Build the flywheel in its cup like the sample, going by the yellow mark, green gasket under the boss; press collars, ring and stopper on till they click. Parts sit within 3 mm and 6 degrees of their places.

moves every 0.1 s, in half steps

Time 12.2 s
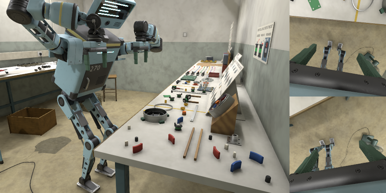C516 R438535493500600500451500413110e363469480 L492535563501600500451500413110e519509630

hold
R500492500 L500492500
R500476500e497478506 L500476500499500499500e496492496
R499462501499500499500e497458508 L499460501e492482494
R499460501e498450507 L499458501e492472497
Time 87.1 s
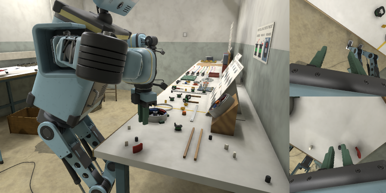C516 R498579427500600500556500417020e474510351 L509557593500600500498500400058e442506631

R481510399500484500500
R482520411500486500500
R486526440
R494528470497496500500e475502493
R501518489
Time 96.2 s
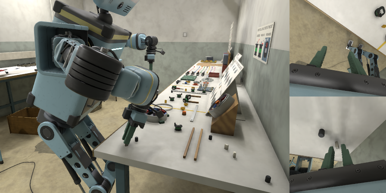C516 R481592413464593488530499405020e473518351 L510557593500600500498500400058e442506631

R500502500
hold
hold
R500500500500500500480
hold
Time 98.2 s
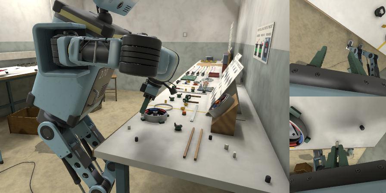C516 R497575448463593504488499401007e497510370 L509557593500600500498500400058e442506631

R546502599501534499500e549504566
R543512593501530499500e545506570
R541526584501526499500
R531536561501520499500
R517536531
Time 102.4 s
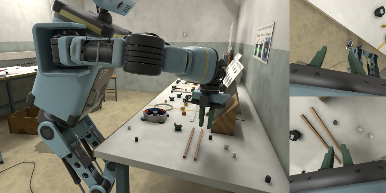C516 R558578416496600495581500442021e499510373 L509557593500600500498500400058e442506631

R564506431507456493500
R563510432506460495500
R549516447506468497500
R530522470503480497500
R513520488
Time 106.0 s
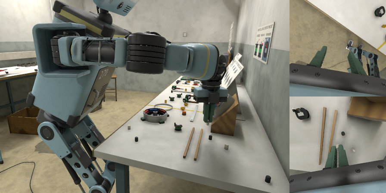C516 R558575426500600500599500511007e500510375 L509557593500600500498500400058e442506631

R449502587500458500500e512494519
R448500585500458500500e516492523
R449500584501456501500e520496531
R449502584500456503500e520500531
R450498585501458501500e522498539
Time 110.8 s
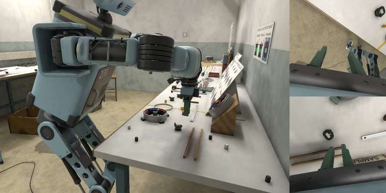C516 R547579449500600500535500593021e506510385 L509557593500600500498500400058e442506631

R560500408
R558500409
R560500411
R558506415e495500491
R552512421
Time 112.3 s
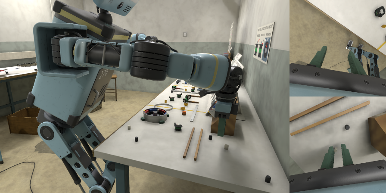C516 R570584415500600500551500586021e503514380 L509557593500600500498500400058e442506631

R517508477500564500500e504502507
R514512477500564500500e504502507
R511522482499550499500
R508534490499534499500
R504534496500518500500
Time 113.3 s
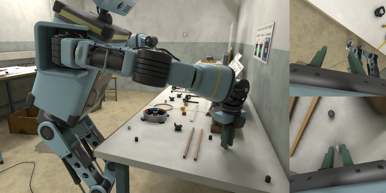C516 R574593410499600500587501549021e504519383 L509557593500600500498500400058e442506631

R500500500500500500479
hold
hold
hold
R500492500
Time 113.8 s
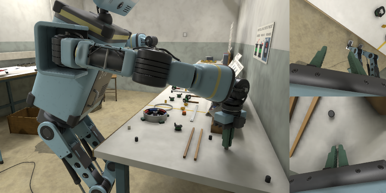C516 R574593410499600499587501549007e504519383 L509557593500600500498500400058e442506631

R500478500
R500462500
R500452500
R489444512500492500500e494464487
R471440534500480500500
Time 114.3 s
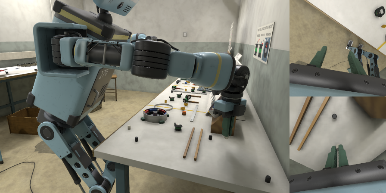C516 R572581412500600499585500552007e503514380 L510557593500600500498500400058e442506631

R455450554500470500500
R441474572501462501500
R435490580501458501500
R434498582501454501500e499490499
R432500580501452501500
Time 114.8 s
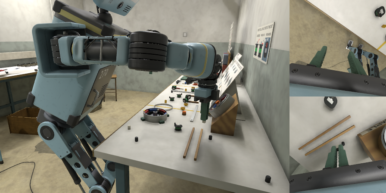C516 R556575431501600500559500581007e501508377 L509557593500600500498500400058e442506631

R434500579501450501500
R435502577501450501500
R437502579499448501500
R437500579499448501500e518494529
R437500576501448501500e518494532
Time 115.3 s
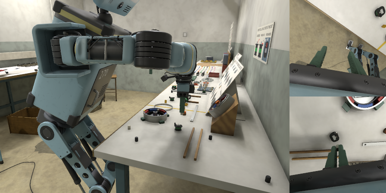C516 R539575450501600499519501598007e505508382 L509557593500600500498500400058e442506631

R435500577501448501500e519498536
R435500577501448501500e522500545
R435502577500450500500e523500549
R437500579500452500500e524500559
R432500580501454501500e522502563
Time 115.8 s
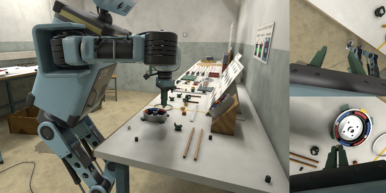C516 R520575474501600500467500594007e511507396 L509557593500600500498500400058e442506631

R432500580501456501500e521502570
R435510577500460500500
R438522575500462500500
R452532557501472501500
R474536528501484501500
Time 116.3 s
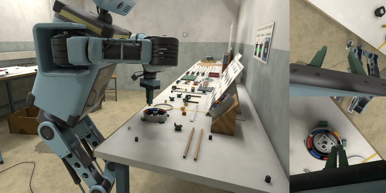C516 R504580492500600500438500578007e515511415 L509557593500600500498500400058e442506631

R494528508
R499512501
R500502500
hold
hold
R501502499499500499500
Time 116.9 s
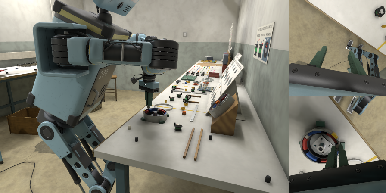C516 R503583492500600501437499578007e515513416 L509557593500600500498500400058e442506631

R503506497
R501512499
R500518500
R500518500
R500516500
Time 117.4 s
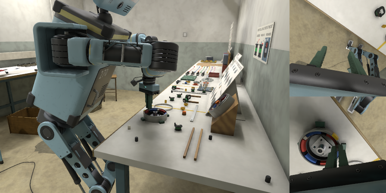C516 R504586492500600500437500578007e515515417 L509557593500600500498500400058e442506631

hold
hold
R500502500
hold
R500502500500500500514 L500500500500500500462
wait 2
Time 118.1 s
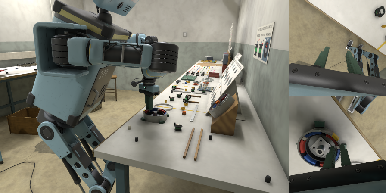C516 R504587492501600500437500578021e515516417 L509557593500600500498500400038e442506631

hold
hold
hold
R500498500 L500500497
R499488493499502501500 L501502486500500503500
R498478480497504503500 L502506469500500506500
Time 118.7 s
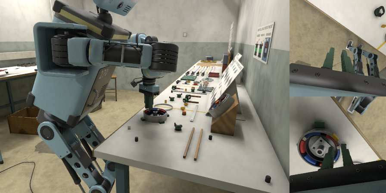C516 R504587492500600500437500578021e515515417 L509557592500600500498500400020e444506631

R493474450497510503500e497476455 L503510441501500510500
R487474420497518506500e490476426 L504514418501500516500
R487474402497520506500e481476407 L505516404501500516500
R485472397497522508500 L502518398501500516500
R484470396497522508500 L498518397501500516500
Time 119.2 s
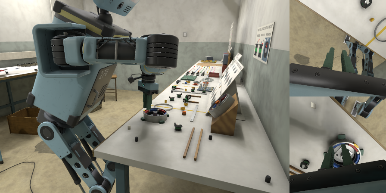C516 R501579470496600497450500587021e511509396 L511561570487599501498500400020e469509629

R481470396497522508500 L497516398498500513500
R480472394495524510500 L494516398498500510500
R481476396494524511500e434480403 L491516398501500507500e609518445
R481480393495524510500e424482404 L487518396e604516433
R480482394497524508500e413490406 L485518400499500501500e591518428
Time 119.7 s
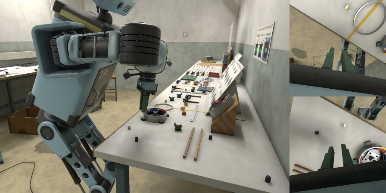C516 R496572441487599496470500595021e494504368 L509565541479598501498501400020e500515615

R480484394498522510500e401496409 L480518400
R481482396498522507500e395498422 L477516400497498497500
R481482396497522506500e389500431 L474518402499498493500
R481482396500522503500e378502440 L471520402500500492500
R478480396500520500500 L469522404500500492500
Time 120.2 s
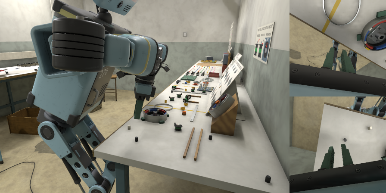C516 R491567412481598499491500600021e463504346 L502571514482598501498501400020e522521590

R477478397500520497500 L468520405499500490500
R474476400499520493500 L467522406498500489500
R471476399498522491500 L467522406498500489500
R465478402498522489500e366530497 L467520406498500489500
R461482406497522484500e366538510 L467518406498502489500e512512373
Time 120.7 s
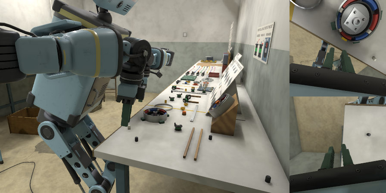C516 R485562387486599502509500600021e426509340 L494576490491600501499500400020e532528557

R459482407497522484500e374538522 L467516403499502490500e501504375
R462482413495520486500e392532527 L471512402500500492500
R472488433496514490500e431524525 L474514405499500493500
R485492457497508494500 L478516412
R494496478 L485516438
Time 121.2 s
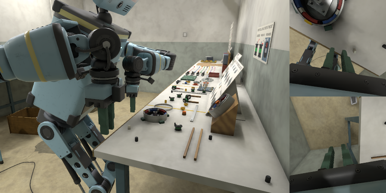C516 R475557364499600500527500596021e402517346 L485581462500600501498501400020e529529526

L492516464
L497508484499500499500
hold
hold
hold
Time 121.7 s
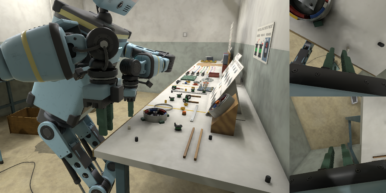C516 R475557363499600500527500596021e401517346 L484583457500600500498500400020e527530521

hold
L499504490500498500500
L497508479500492500500
L495514462499484501500
L492522453499478501500
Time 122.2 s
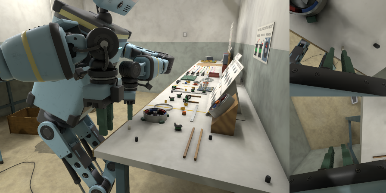C516 R475557363499600500527500596021e401517346 L483584452500600500504500400020e525531517

L495532467500484500500
L496536487500492500500
L499530499
L500520500
L500510500
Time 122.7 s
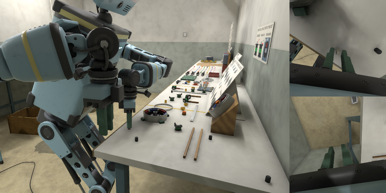C516 R475557363499600500527500596021e401517346 L483592448500600500513500401020e522535514

hold
hold
L500500500500500500480
hold
hold
hold
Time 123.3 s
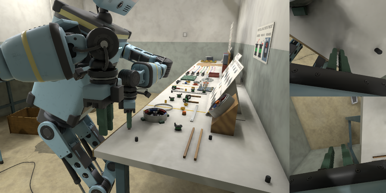C516 R475557363499600500527500596021e401517346 L483593448500600500513500401007e522536514

L500498500
L500484500
L501470499
L501456501500502500500
L504448504500506500500
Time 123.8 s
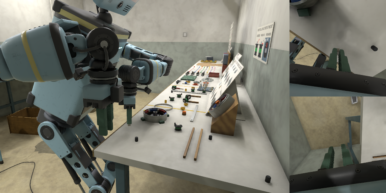C516 R475557363499600500527500596021e401517346 L483587448500600500512500401006e523533514

L509446516500526500500
L518452529500548500500
L525464539500560500500
L526478547500564500500
L527490548500566500500
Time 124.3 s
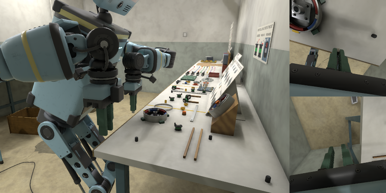C516 R475557363499600500527500596021e401517346 L488575456500600499469499405006e529524522

L526498547500568500500
L527500548500568500500
L526500547500566500500
L527502548500568500500
L530508548500568500500
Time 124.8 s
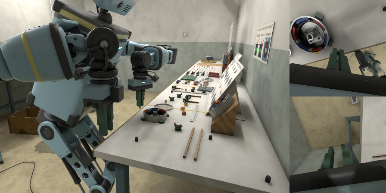C516 R475557363499600500527500596021e401517346 L495575469499600500418499443006e533521537

L530518548500564500500
L525528545500558500500
L516532529500540500500
L506530513500520500500
L503518503
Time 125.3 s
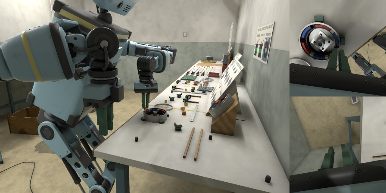C516 R475557363499600500527500596021e401517346 L500582479499600500401499483006e533522549

hold
L500502500499500499500
hold
hold
hold
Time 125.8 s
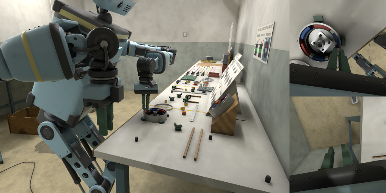C516 R475557363499600500527500596021e401517346 L501583479500600499401500483006e533523549

L499504501503502500500
L499510501
L500516500500500500500
L500516500
L500514500
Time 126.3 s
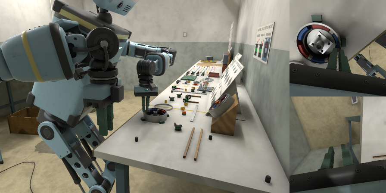C516 R475557363499600500527500596021e401517346 L501586479500600500401500484006e533524549

L500508500
hold
hold
hold
L500500500500500500514
hold
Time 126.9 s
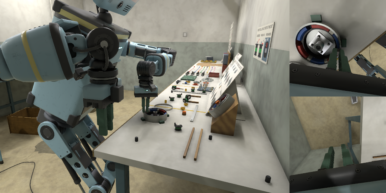C516 R475557363499600500527500596021e401517346 L501587479500600500401500484007e533525549

hold
hold
L500492500
L500480500
L508468515500496500500
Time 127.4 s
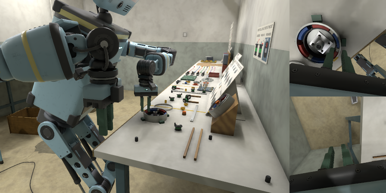C516 R475557363499600500527500596021e401517346 L501585479500600500401500484020e533524549

L519462536500488500500
L531466561500478500500
L540480577500472500500
L543492583500468500500
L542500586500464500500
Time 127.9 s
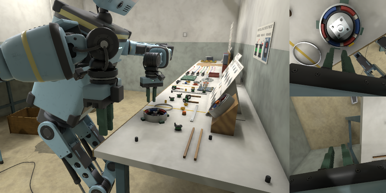C516 R475557363499600500527500596021e401517346 L509578496500600500407500464020e531519570

L542502586500462500500
L544500584501462501500
L545500586503460500500
L544500584501460499500
L544500584501462499500
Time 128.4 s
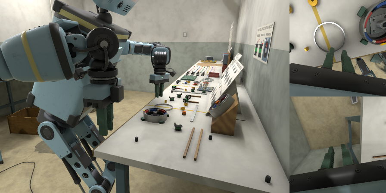C516 R475557363499600500527500596021e401517346 L520578517500600500424500435020e518518596

L545502586500464500500
L544506584500468500500
L541510581501472499500
L534516564501478499500
L519522536500488500500
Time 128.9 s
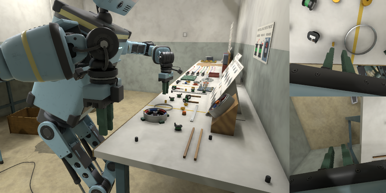C516 R475557363499600500527500596021e401517346 L532580541500600500449500414020e503517612

L509518516500494500500
L503508506
hold
hold
hold
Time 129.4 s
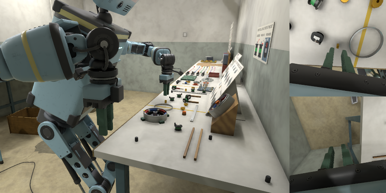C516 R475557363499600500527500596021e401517346 L533583543500600499451500413020e502517613

L499510499500498500500
L497522500500496500500
L499536501501494501500e507506493
L500540500501494501500
L500532500
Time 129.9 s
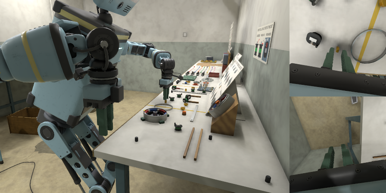C516 R475557363499600500527500596021e401518346 L533590543499600500455500411020e503519612

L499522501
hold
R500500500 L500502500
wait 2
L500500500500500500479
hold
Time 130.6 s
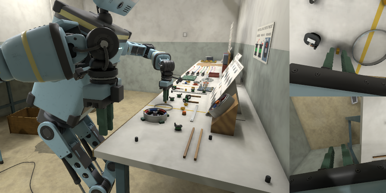C516 R475557363499600500527500596021e401518346 L533592543500600500455500411014e503520612

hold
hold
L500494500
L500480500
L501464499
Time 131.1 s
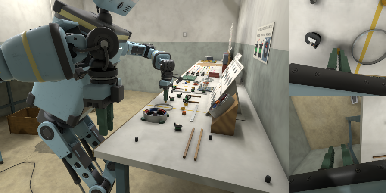C516 R475557363499600500527500596021e401518346 L533590543500600500455500411007e503519613

L501452499500498500500
L498444486500492500500
L494442460500482500500
L491452433500470500500
L486474413501462501500e564496437
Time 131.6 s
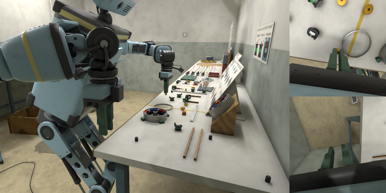C516 R475557363499600500527500596021e401518346 L532576535500600500467500406006e508516609

L484490401501458501500e570502423
L482496400500454500500e565506417
L484500401499452499500
L484500401500450500500
L484500401500450500500
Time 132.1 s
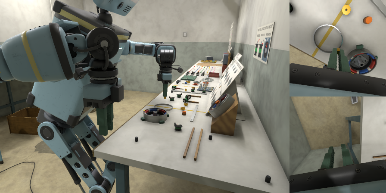C516 R475557363499600500527500596021e401518346 L528575511500600500505500400006e525518585

L485500403500450500500
L484500401500452500500
L482502400500454500500e524506398
L484510404499458499500e516506402
L485522409499462499500
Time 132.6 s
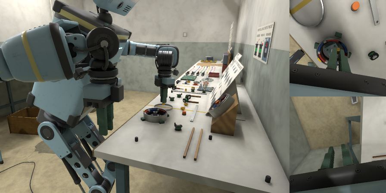C516 R475557363499600500527500596021e401518346 L523576481500600501552501414006e533520557

L488532430500472500500
L495534464499484499500
L498528489499494499500
hold
hold
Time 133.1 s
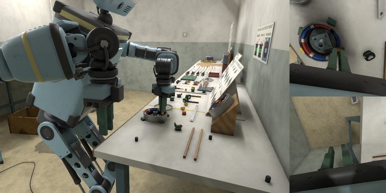C516 R475557363499600500527500596021e401518346 L521583471500600501564500423006e533525547

hold
L503502500
L503504500499500501500
L500512500
L500516500
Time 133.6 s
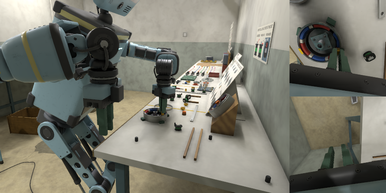C516 R475557363499600500527500596021e401518346 L521584471500600500563500423006e533526548

L500518500
L500516500
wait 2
L500500500
hold
L500500500500500500514
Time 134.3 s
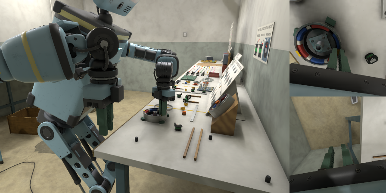C516 R475557363499600500527500596021e401518346 L521587471500600500563500423006e532528548

hold
hold
hold
L500498500
L501486501
L504472507500498500500
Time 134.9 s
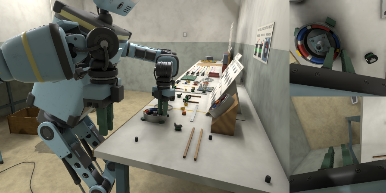C516 R475557363499600500527500596021e401518346 L521586471500600500563500423020e533527548

L513462532500492500500
L523462558500488500500
L533474581500482500500
L538490593500478500500
L538498598501478501500
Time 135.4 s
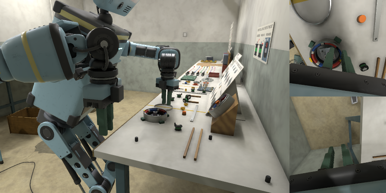C516 R475557363499600500527500596021e401518346 L528578488500600499573499432020e532523565

L538500598501476501500
L539500597500474500500
L539500597501474499500
L539500597501472499500e459486580
L538500595501470501500e457484574
